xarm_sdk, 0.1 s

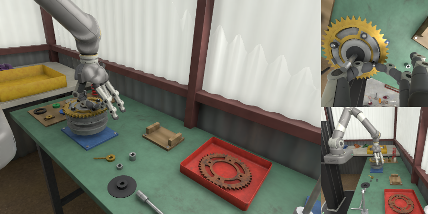R 440 113 880, 0 0 -100, 55 -83 0, 6, tips 0 -17 158, 30 103 172, 0 13 160, -30 101 173. Base. Camera 140 -581 1243, 61 66 -44, 75 -66 5
arm.set_servo_cartesian([439.9, 113.1, 880.1, 179.9, 0.1, 33.4])
arm.set_gripper_position(35)
arm.move_thumb(0.0, -16.9, 158.5)
arm.move_index(30.3, 103.3, 172.4)
arm.move_middle(0.0, 12.7, 160.4)
arm.move_ring(-30.3, 101.2, 173.3)
base.move(0.0, 0.0, 0.0)

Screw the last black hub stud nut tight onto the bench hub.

arm.set_servo_cartesian([440.9, 113.0, 880.0, 179.8, 0.0, 33.6])
arm.set_gripper_position(0)
arm.move_thumb(0.0, -8.4, 153.5)
arm.move_index(30.3, 99.4, 174.2)
arm.move_middle(0.0, -0.3, 152.9)
arm.move_ring(-30.3, 97.6, 175.3)
base.move(-0.1, 0.0, 0.0)
